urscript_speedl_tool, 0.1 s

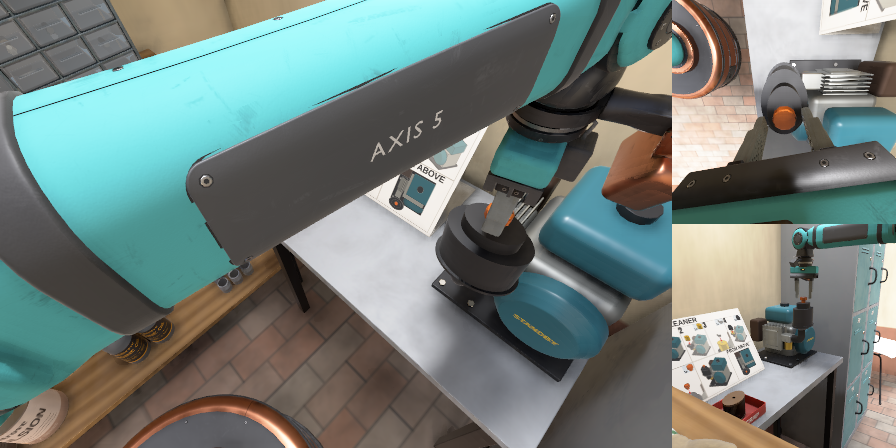R 168 318 247, 1 100 -1, 55 0 84, 47. Camera 1363, -7 80 59, 100 8 0

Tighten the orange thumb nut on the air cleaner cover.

speedl(in_tool([-0.024, 0.003, -0.160, -0.03, -0.47, -0.46]), a=5)
rq_move(146)
